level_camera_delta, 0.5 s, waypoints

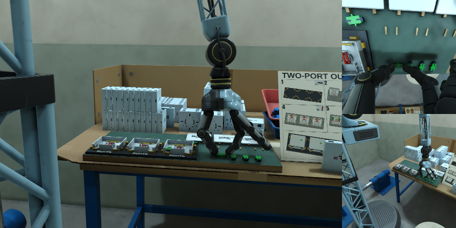R 154 289 866, 5 99 -11, 99 -6 -15, 19, tips 0 -23 176, 30 125 157, 0 20 178, -30 125 157. Base. Camera 339, 0 21 98, 100 -1 0

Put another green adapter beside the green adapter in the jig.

R501501499499500499491t500505500i500500500m500496500r500501500 B500500500
